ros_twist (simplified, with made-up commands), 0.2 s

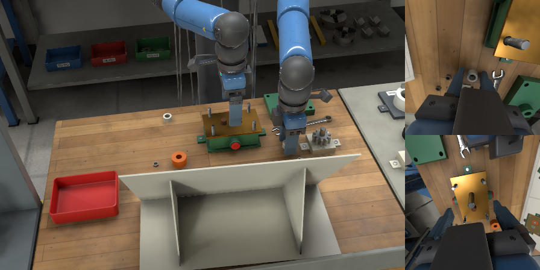R 503 14 104, -1 0 -100, 99 11 -1, 94. L 549 156 13, 0 0 -100, -99 -11 0, 40. Base. Camera 1353 -45 839, -72 -1 -70, 2 100 -4

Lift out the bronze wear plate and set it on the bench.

right_twist: {linear: {x: 0.002, y: 0.000, z: -0.033}, angular: {x: 0.00, y: -0.04, z: -0.04}}
right_gripper: {position: 0.094}
left_twist: {linear: {x: 0.002, y: 0.000, z: 0.038}, angular: {x: 0.00, y: 0.00, z: 0.00}}
left_gripper: {position: 0.040}
cmd_vel: {linear: {x: 0.000, y: 0.000}, angular: {z: 0.00}}
